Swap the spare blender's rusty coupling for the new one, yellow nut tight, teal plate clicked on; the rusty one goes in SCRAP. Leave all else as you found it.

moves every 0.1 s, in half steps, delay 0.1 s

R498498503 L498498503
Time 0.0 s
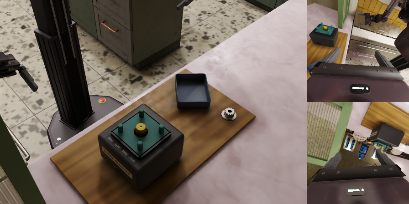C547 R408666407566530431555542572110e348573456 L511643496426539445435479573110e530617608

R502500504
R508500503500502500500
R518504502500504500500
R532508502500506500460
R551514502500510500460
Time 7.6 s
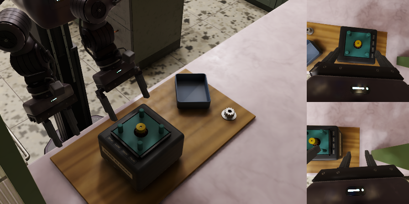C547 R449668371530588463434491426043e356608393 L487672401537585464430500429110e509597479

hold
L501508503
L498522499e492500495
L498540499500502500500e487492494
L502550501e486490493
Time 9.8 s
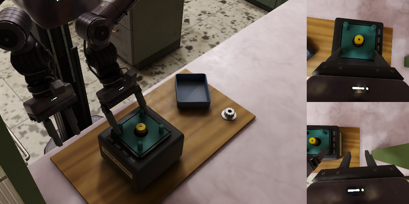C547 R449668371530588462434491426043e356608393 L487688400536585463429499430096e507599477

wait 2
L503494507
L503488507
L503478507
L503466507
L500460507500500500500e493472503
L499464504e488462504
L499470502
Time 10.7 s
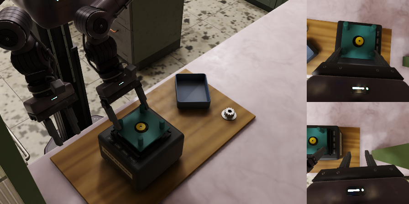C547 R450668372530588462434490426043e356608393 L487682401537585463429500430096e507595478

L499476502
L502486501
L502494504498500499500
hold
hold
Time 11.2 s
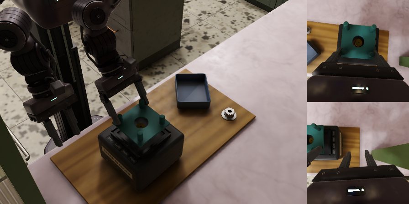C547 R449668371530588463434491426043e356608393 L487678401537585463429500430096e506591479

R504498505500502500500 L502494504
R507500507502504501500 L507490504
R517502514506506502500e533482490 L520486510
R530506520509510504500e552470486 L532482516500502500500
R546506525513516506500e573462483 L550480526
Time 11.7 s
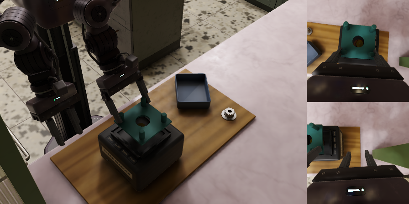C547 R451669372528589464432492427043e360606392 L489676401537585463429500430096e507590481

R555510533517520506500e590456487 L566482531500502500500
R561512535519524508500e597450494 L581490534499502502500
R564514537519526508500e604456501 L589500539500504500500
R566512538519526508500e606462509 L592514541500504500500
R566512541521526509500e605466518 L589526539
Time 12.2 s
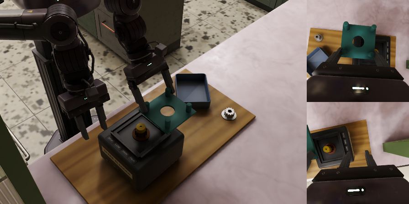C547 R468673381514596476417498444043e390592390 L511673410535585462427500432096e524588498

R566512541522526507500e602470526 L583542537500502500500
R566514538520526506500e597486527 L576552533498504499500
R562512536518524505500e588514522 L564566527498504499500
R555510533517520506500e578540515 L550578523
R543508526516516505500e565544514 L533580515500502500500
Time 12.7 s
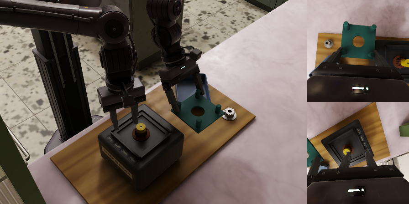C547 R487676391503600492406500465043e414592396 L532689419534585461425500434096e533596508

R532508521512514503500e551534514 L521576509
R517504514506508502500e533518512 L510564507
R506500509502504501500e519512508 L501548506498502499500
L498528503
L496514502
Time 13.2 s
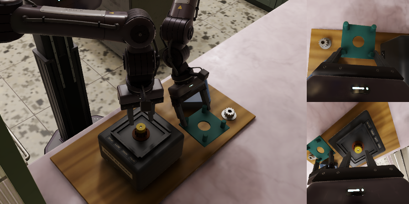C547 R494678395500600500404500474043e421596398 L537706420534585460424499435096e535604508

L499504502
hold
L499498502
hold
hold
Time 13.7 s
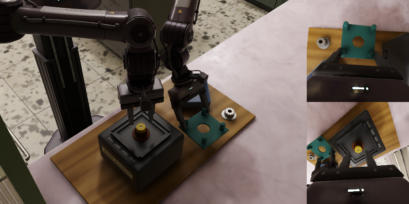C547 R494678395500600499404500474043e421597398 L537708421533585460424499435096e535605507

hold
L497498501
R496498499 L496498499
hold
R494500501
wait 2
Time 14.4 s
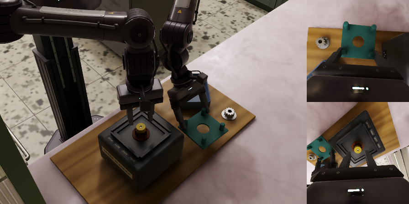C547 R493678394500600499404500474043e420597398 L536708420533585460424499435096e534605507

R498506503 L499500502
R497516501 L499506502
R497526501501500498500 L497514501
R497532501 L497520501
R497528501 L497526501500500500500
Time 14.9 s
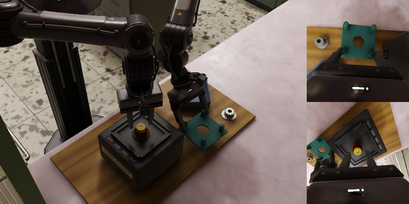C547 R493682394500600500404500474043e420599398 L536711420533585460424499435096e534606506

R497520501 L496532502e501538498
R498510503 L498530503e501536498
R498502503 L499524504e501526496
L498516503
L497508501
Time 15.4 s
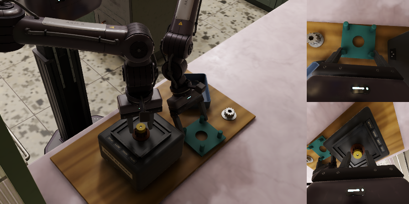C547 R493687394500600500404500474043e420601397 L536719420533585460424499435096e534614506

hold
hold
R498498503500500500460 L498498503500500500514
R498498503500500500460
R498498503500500500460
R497500501500500500460 L499498502
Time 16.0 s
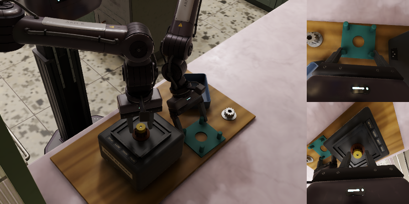C547 R493686394500600500404500474035e420601397 L536719420533585460424499435107e534614506

R497500501500500500472
hold
hold
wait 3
R496500502500474500500e511480509 L497494501
R497500501500444500500 L496488502
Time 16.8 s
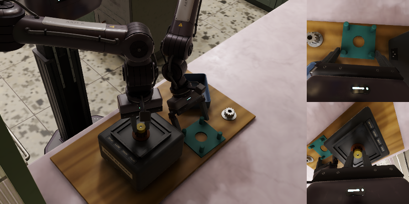C547 R493686394500600500404500472025e420601397 L536719420533585460424499435110e534614506

R497500501500418500500 L497476505500502500500
R497500501500404500500 L496464509502504501500
R497500501500398500500e511480512 L494446513502506501500
R497500501500396500500 L490434520503508499500
R496500502498396499500 L485424526502510501500
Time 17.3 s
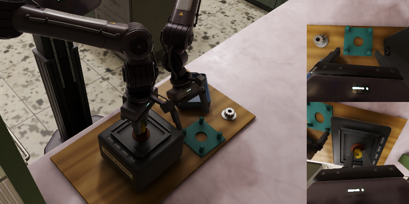C547 R493686394500600501457501410025e421595399 L535709423531586459421499438110e536609509

R498500503498396499500 L481420533502514501460
R498500503500394500500 L480418537502516501460
R498500503500396500500 L479420539502516501460e503452550
R498500503498396499500 L480426537504514501500e501458546
R498498503498394499500e507494507 L483434534504514501460e500468540
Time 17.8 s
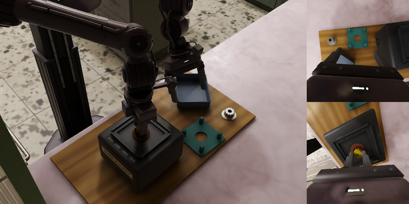C547 R493686394500600500560500420025e423588403 L530686433524587457413500451087e538594526

R498498503500394500500e504506501 L485446526502512501460
R497498505500396500500e504506501 L490460520502508501500
R497498505499396497500 L491474513
R497498505501396498500e505502503 L495486508500502500500
R497498505501396498500e504512498 L495494504500502500500
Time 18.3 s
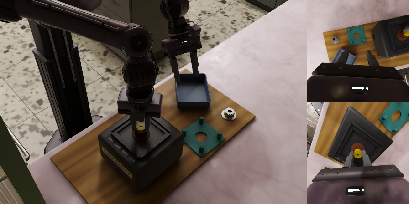C547 R493686394500600500600500498025e423587403 L528677437521588457410500456047e538590533

R497498505501396498500
R495498504501396498500e504504501
R495498504501396498500e502510497
R495498504501396498500e503506499
R495498504501396498500e504504501 L497498501
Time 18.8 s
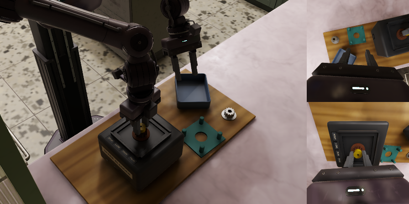C547 R493686394500600500548500588025e423587403 L528677437521588457410500457047e538590533

R495498504501396498500e501506498
R495498504501396498500e504504501
R493498503501396498500e504506501
R493498503502396501500e503508499
R493498503502396501500
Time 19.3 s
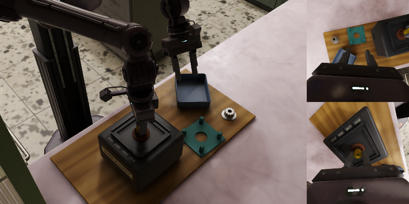C547 R493686394500600500462501593025e423587403 L528677437521588457410500457047e538590533

R493498503502396501500e508504503
R494498501502396501500
R494498501500396500500
R494498501500396500500
R494498501500398500500
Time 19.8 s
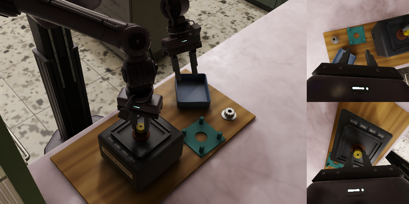C547 R493686394501600500400501509025e423583405 L528677437521588457410500457047e538590533

R494498501500418500500
R497498501500442500510e521474530
R497498501500466500500
hold
Re509500508
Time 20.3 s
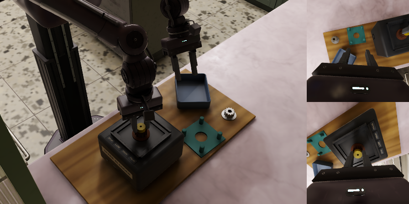C547 R493686394500600501408501462025e426578410 L528676438521588457410500457047e538590533

R497498501500500500500
R496498502
hold
hold
hold
R497498501500528500500
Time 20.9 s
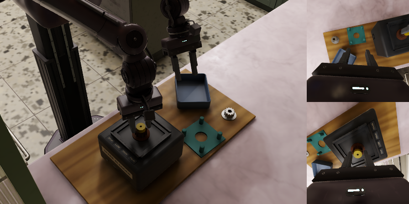C547 R493686394500600501408500461035e426577411 L528676437521588457410500457047e538590533

R497498501500556500500
R497500501500580500500
R497500501500596500500e494540472
R497500501500602500500e491556463
R497500501500604500500
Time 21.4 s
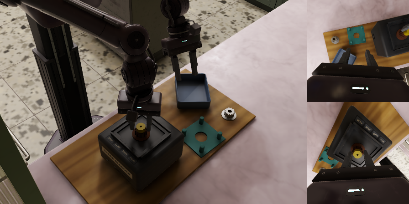C547 R493686394500600500404500527035e423585404 L528677437521588457410500457047e538590533

R496498499500604500500
R496498502500604500500
R496498502500604500500
R498500503500604500500
R497500501500604500500
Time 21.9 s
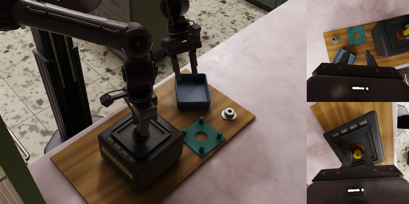C547 R493686394500600500461500592035e422592400 L528677437521588457410500457047e538590533

R497500501500604500500e506516499
R497498501500604500500e508504503
R498498503500604500500e508506503
R498498503500604500500e507500504
R496500502500604500500
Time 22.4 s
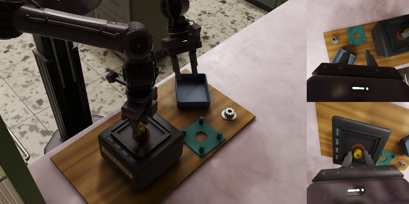C547 R493686394500600500556500583035e421595399 L528676437521588457410500457047e538590533

R497498501500602500500e508504503
R496500499500604500500e505500503
R497498501500604500500e508498505
R498500503500604500500e508506503
R498498503500604500500e509504504
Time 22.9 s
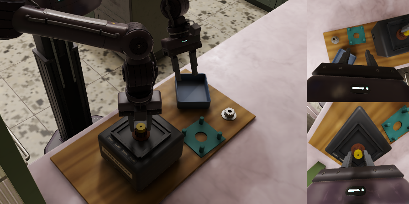C547 R493686394500600500600500499035e421595399 L528677437521588457410500457047e538590533

R497498501500604500500e508506503
R497498501500604500500e508506503
R496500502500606500500e507500504
R496500502500604500500e505502503
R497498501500604500500e507500504
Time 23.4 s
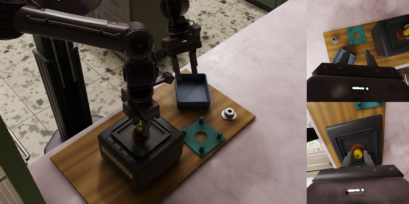C547 R493686394500600500553500415035e421595399 L528677437521588457410500457047e538590533

R497498501500604500500
R497498501500604500500e506506502
R494500501501604498500e506502502
R497498501501604498500e505498503
R496500502500604500500
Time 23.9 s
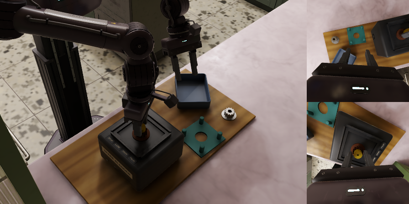C547 R493686394500600500450500413035e421595399 L528677437521588457410500457047e538590533

R496500502500602500500
R496500502500584500500e504518498
R497498501500560500465e504520498
R497498501500532500500
R496500499500512500500e506518499
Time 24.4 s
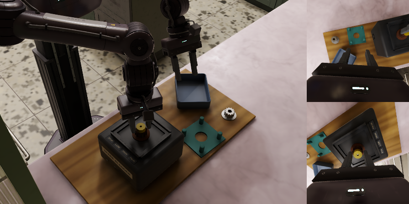C547 R493686394500600500405500469035e421599398 L528677437521588457410500457047e538590533

hold
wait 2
R496498502
hold
hold
R496498502500472500500e509484508
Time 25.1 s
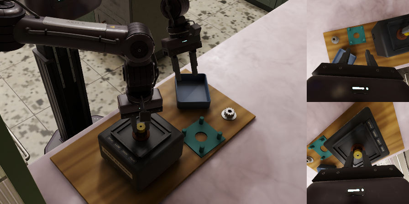C547 R493687394500600500403500474025e421601397 L528677437521588457410500457047e538590533

R496498502500444500500
R496498502500420500500e510478511
R496498502500404500500
R496498502500398500500
R496498502500396500500e510476514
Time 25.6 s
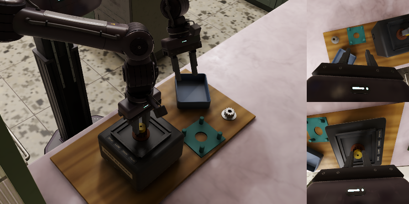C547 R493686394500600500433500426025e421596399 L528677437521588457410500457047e538590533

R496498502500396500500
R496498502500396500500
R496498502500396500500
R496498502500396500500
R496498502500396500500
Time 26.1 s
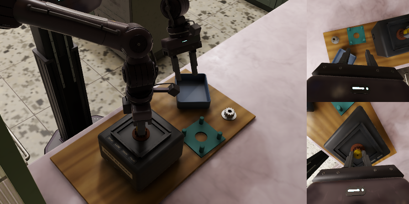C547 R493686394500600500525500403025e422590402 L528677437521588457410500457047e538590533

R496498502500396500500e507500504
R496498502500396500500
R496498502500396500500e506506502
R495498504500396500500e504512498
R495498504500396500500
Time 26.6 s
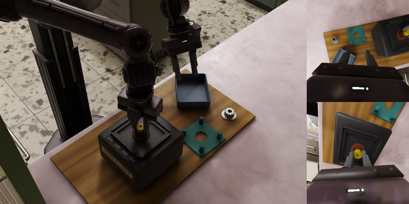C547 R493686394500600500597500478025e423588403 L528677437521588457410500457047e538590533

R495498504500396500500e505502503
R495498504500396500500e504510498
R495498504501396498500
R495498504501396498500e506504502 L496498502
R495498504501396498500e504512498
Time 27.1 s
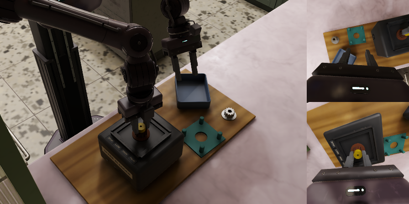C547 R493686394500600500579500562025e423587403 L528676437521588457410500457047e538590533

R495498504501396498500e504506501
R495498504501396498500e506504502
R495498504500396500500e506510499
R495498504500396500500
R495498504500396500500e506504502
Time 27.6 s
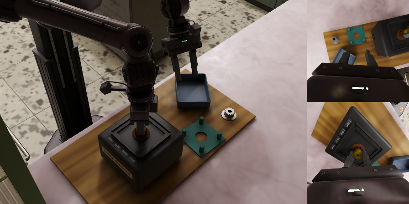C547 R493686394500600500481500598025e423587403 L528676437521588457410500457047e538590533

R496498502500396500500e504512498
R496498502500396500500
R496498502500396500500e507502504
R496498502500396500500
R496498502500396500500
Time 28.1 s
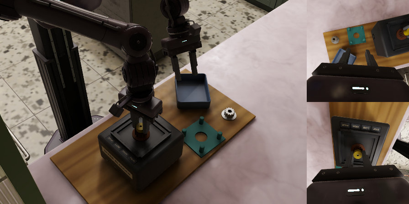C547 R493686394500600500407500538025e423586404 L528677437521588457410500457047e538590533

R496498502500398500500
R496498502500418500500e515478521
R496498502500440500510e520466535
R496498502500466500500e520472532
hold
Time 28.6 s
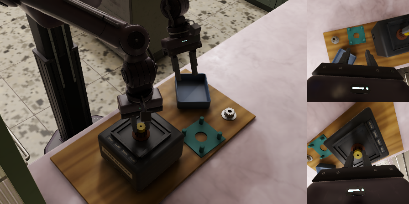C547 R493686394500600500406500467025e425579409 L528676437521588457410500457047e538590533

R496498502500498500500
hold
hold
hold
hold
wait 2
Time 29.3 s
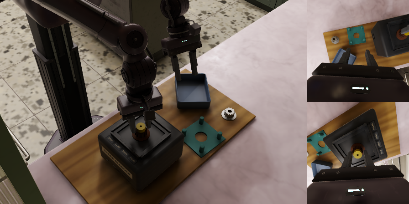C547 R493686394500600500408500461035e426577411 L528676437521588457410500457047e538590533

R497498501500528500500
R497498501500556500500
R496498499500580500500
R497500501500596500500e493538474
R497500501500602500500e490554465
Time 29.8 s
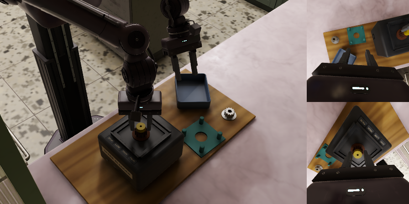C547 R493686394500600500400500508035e425580408 L528676438521588457410500457047e538590533

R496500502500604500500
R496498499500604500500
R496498502500604500500
R496498502500604500500
R496498502500604500500
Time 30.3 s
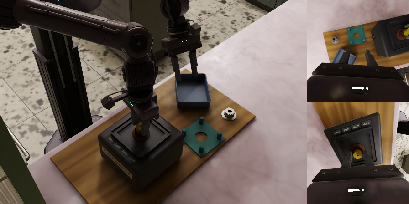C547 R493686394500600500452500588035e422590401 L528676437521588457410500457047e538590533

R497500501500604500500e503522495
R497500501500604500500
R499498502500604500500e506508502
R499498502500604500500e505500503
R498498503500604500500e507498504
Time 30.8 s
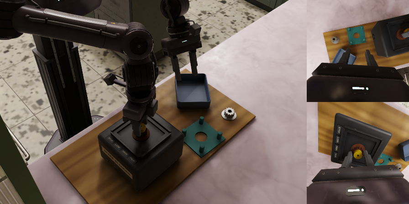C547 R493686394500600500547500588035e421595399 L528677437521588457410500457047e538590533

R496498502500604500500e508504503
R496498502500604500500e508504503
R497500501500604500500e506506502
R497500501500604500500e509504504
R497498501500606500500e508506503
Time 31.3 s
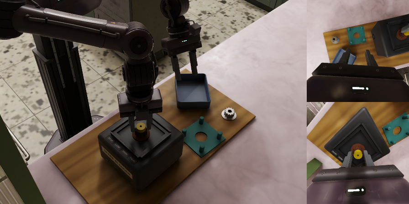C547 R493686394500600500600500509035e421595399 L528676437521588457410500457047e538590533

R496498502500604500500e505500503
R496500502500604500500e507498504
R496498502500604500500e508504503
R497498501500604500500e508506503
R497500501500604500500e508506503
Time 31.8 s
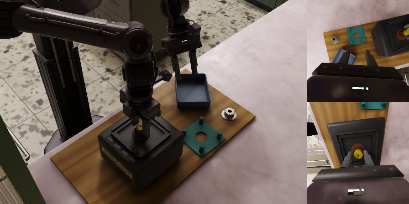C547 R493686394500600500554500416035e421595399 L528676437521588457410500457047e538590533

R497498501500604500500e507500504
R496498502500604500500e507500504
R498498503500604500500e507502504
R498498503500606500500e506508502
R497498501501606498500e504504501
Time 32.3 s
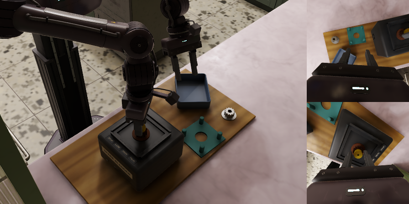C547 R493686394500600500468500405035e421595399 L528677437521588457410500457047e538590533

R496500499501604498500
R496500499500600500500
R496500502502582501500
R497498501500560500465
R497498501500534500500e504520498
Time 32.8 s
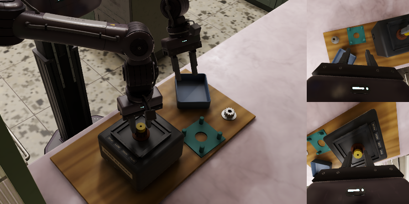C547 R493686394500600500405500469035e421599398 L528677437521588457410500457047e538590533

hold
R496500502500502500500
hold
hold
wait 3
R496498502500472500500e509486508
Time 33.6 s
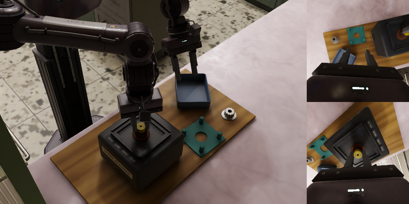C547 R493686394500600500403500474025e421601397 L528677437521588457410500457047e538590533

R496498502500444500500
R496498502500420500500e510480511
R496498502500404500500
R496498502500398500500
R496498502500396500500e513480513
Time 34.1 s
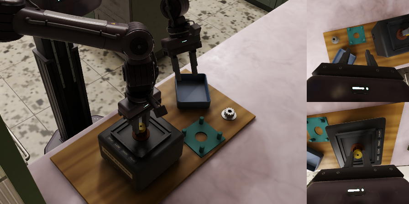C547 R493686394500600500440500420025e421595399 L528677437521588457410500457047e538590533

R496498502500394500500
R496498502498396499500
R498498503498396499500
R498498503500396500500
R498498503501396498500
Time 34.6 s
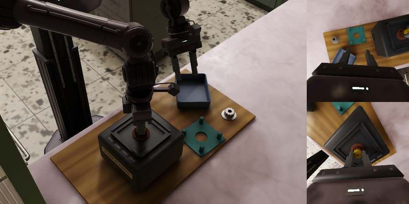C547 R493686394500600500525500403025e422590402 L528677437521588457410500457047e538590533

R498498503501396498500e508498505
R498498503500396500500
R497498505501396498500e506504502
R497498505501396498500e502510497
R497498505500396500500e504506501
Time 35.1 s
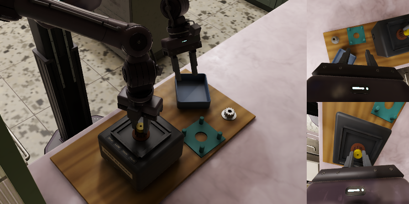C547 R493686394500600500595500468025e423587403 L528677437521588457410500457047e538590533

R497498505501396498500e506504502
R495498504501396498500e503506499
R495498504500394500500e506506502
R495498504500396500500e506506502
R495498504501396498500e506508499
